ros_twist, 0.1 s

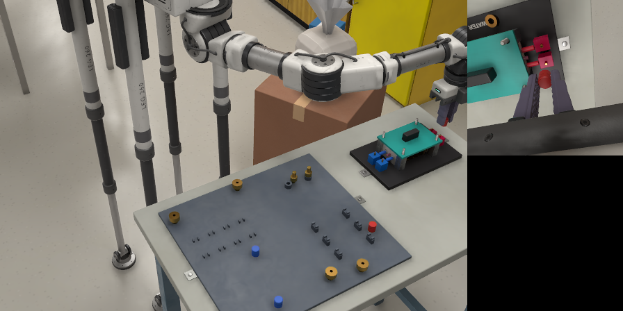R 769 346 94, 0 -1 -100, 26 96 0, 17. Base. Camera 1258 -885 1038, -54 52 -66, 70 72 0

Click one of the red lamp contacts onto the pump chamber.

twist: {linear: {x: -0.004, y: 0.003, z: -0.098}, angular: {x: 0.00, y: 0.00, z: 0.00}}
gripper: {position: 0.000}
cmd_vel: {linear: {x: 0.000, y: 0.000}, angular: {z: 0.00}}
